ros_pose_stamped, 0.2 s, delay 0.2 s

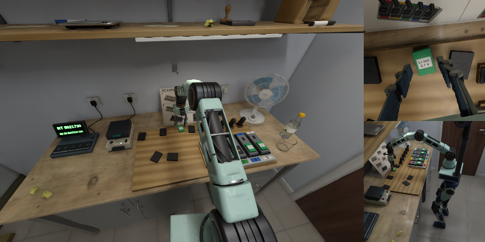R 663 101 71, 0 0 -100, 28 -96 0, 56. Base. Camera 4 130 703, 74 -4 -67, -5 -100 0
pose: {position: {x: 0.6633, y: 0.1014, z: 0.0710}, orientation: {x: -0.990, y: -0.141, z: 0.002, w: 0.001}}
gripper: {position: 0.0558}
base: {forward: 0.0000, left: 0.0000, turn_left: 0.000}

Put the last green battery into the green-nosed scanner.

pose: {position: {x: 0.6639, y: 0.0999, z: 0.0576}, orientation: {x: -0.990, y: -0.141, z: 0.000, w: 0.001}}
base: {forward: 0.0001, left: 0.0000, turn_left: 0.000}
